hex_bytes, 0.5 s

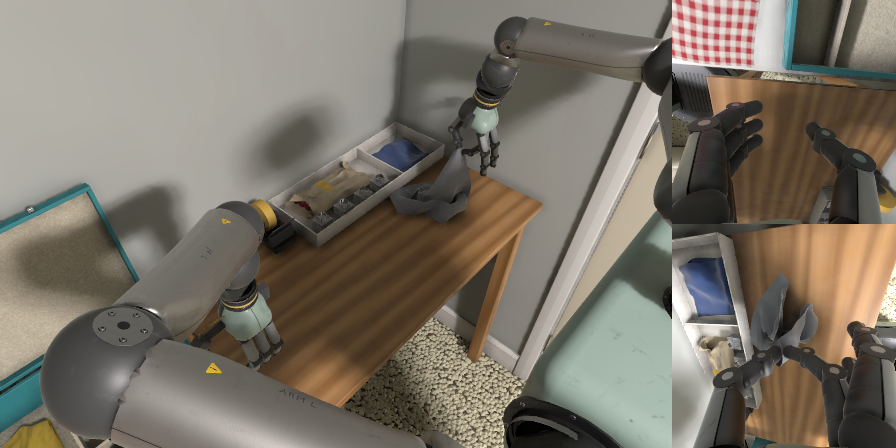R 296 703 994, -15 98 15, 72 21 -66, 0, tips 0 -11 144, 23 78 145, 0 6 144, -23 78 145. L -175 752 478, -6 100 5, -71 -8 70, 49, tips 0 34 145, 23 -33 147, 0 -32 147, -23 -33 147. Base. Camera 886, -2 69 72, 100 3 0

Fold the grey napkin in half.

66B7504DE8497FD806FFF8008008008008008008008008008008008008008008008008008009B9800800800800800800800800800800800800800800800
